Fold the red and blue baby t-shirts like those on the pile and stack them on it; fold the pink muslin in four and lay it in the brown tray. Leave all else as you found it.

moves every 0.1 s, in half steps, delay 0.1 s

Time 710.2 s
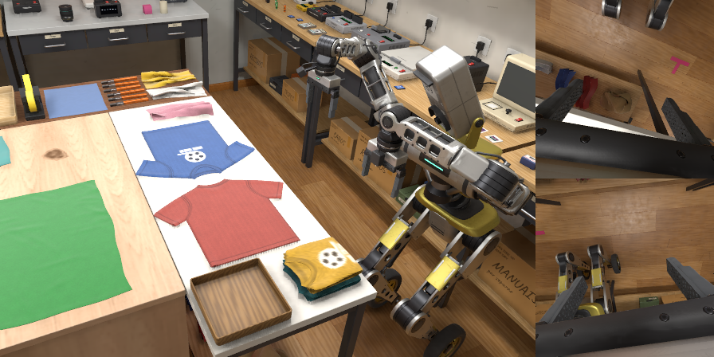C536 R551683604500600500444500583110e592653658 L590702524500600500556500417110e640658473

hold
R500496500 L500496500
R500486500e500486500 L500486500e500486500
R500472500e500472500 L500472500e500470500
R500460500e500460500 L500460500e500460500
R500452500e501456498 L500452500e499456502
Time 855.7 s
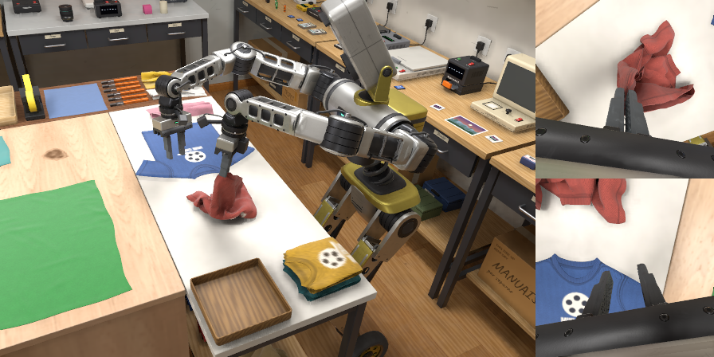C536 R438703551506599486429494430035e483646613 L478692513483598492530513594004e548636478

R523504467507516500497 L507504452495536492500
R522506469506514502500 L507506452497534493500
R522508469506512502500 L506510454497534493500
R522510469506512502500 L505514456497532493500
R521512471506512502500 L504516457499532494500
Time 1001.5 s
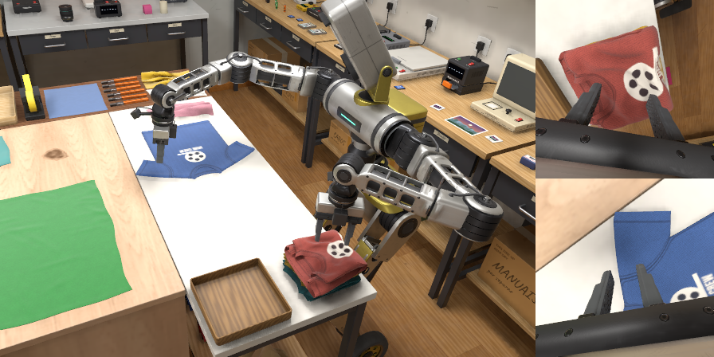C536 R422716565488599494488505599032e481656618 L550706467496600498599504488063e618659441

L483500489498534499505
L485502490498536499500
L485502490500536500504
L487504491501536498500
L488504492499536497505
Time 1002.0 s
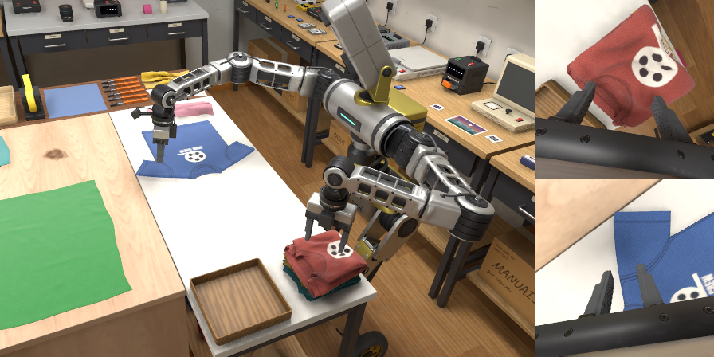C536 R422716565488599494488505599032e481656618 L545706464497600499590502456077e614659440

L488506492499536497500
L489508491500536500505
L491508492500536500500
L492508495499536497505
L492510495499538497500
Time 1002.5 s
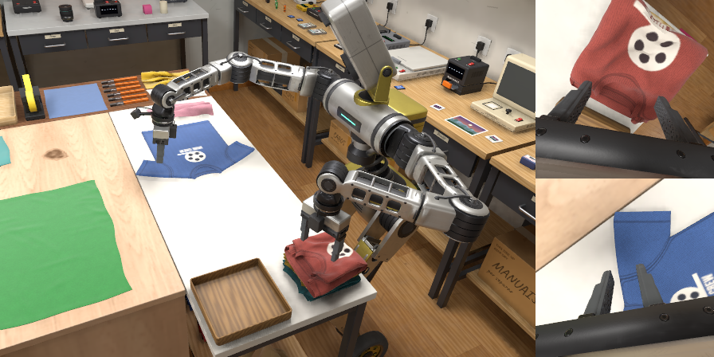C536 R422715565488599494488505599032e481656618 L542708461499600500567501426092e610660440

L493510496501534498500e496498500
L497506498500520500500e497494501
L498502499
L500500500500502500500
L500500500
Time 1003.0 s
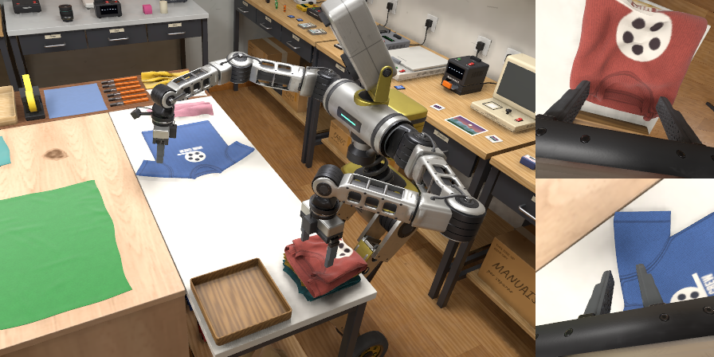C536 R422715565488599494488505599032e481656618 L540710461500600500551500414092e610659440

hold
L500502500
L499514502
L499526502
L499530502
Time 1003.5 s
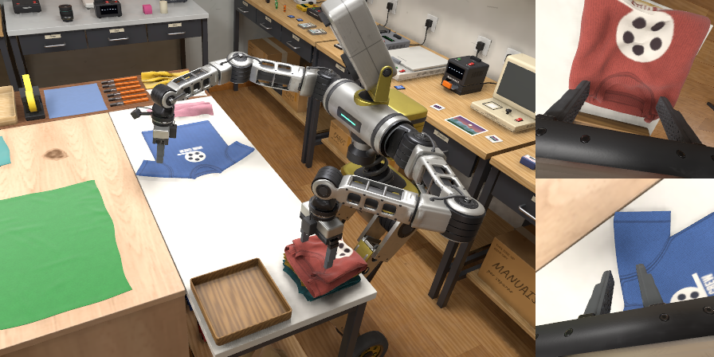C536 R422715565488599494488505599032e481656618 L540713461500600500551500414092e609660440

L499526502
L499522502
L497518501
L494514498
L492510495
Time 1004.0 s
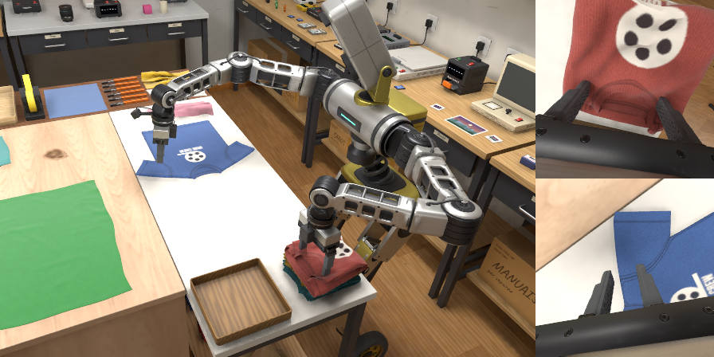C536 R422715565488599494488505599032e481656618 L539718461500600500551500414092e608662439

L490508494
L487506494
L484506492
L484508492
L484508492
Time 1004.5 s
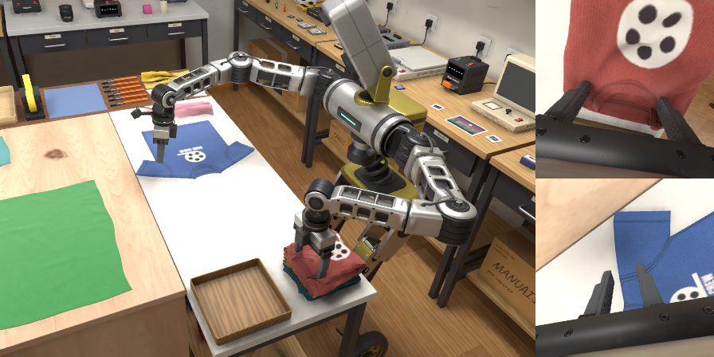C536 R422715565488599494488505599032e481656618 L537719460500600500551500414092e606662439

L485506493
L487506491
L490504494
L492500495
L493492496
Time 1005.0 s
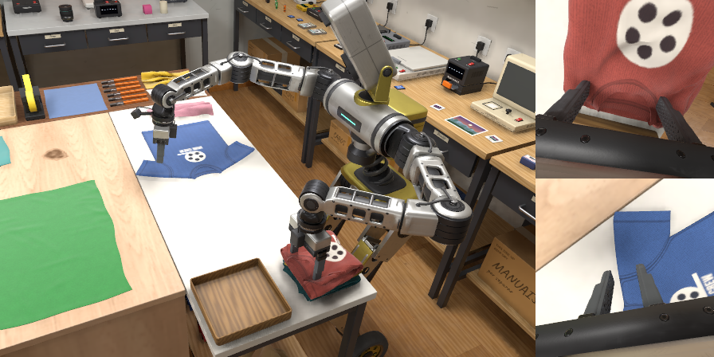C536 R422715565488599494488505599032e481656618 L534719458500600500551500414092e604662439

L495482497
L498474499
L500464500
L500454500
L500446500
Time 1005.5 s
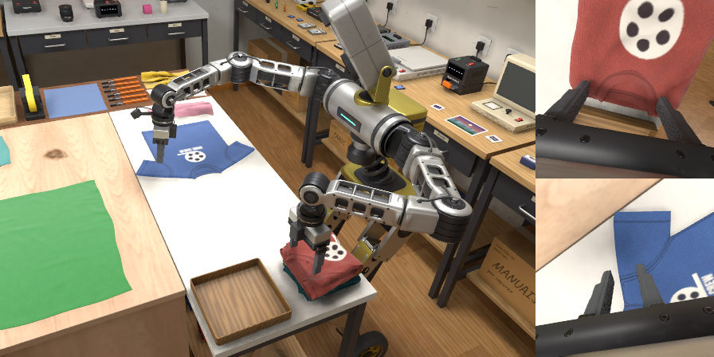C536 R422715565488599494488505599032e481656618 L533711458500600500551500414092e603659440

L500444500e498474503
L500464500e499484502
L500488500e497496501
hold
L500500500
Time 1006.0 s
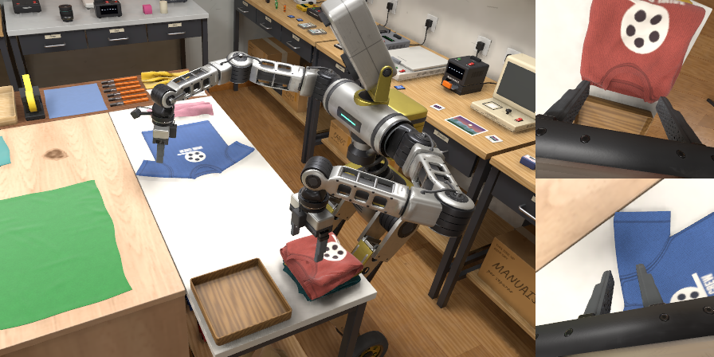C536 R422715565488599494488505599032e481656618 L533703458500600500551500414092e603656440

L500498504500500500493
L500488522500496500500
L502476542500492500491
L501468553500492500500
L504466557500490500494
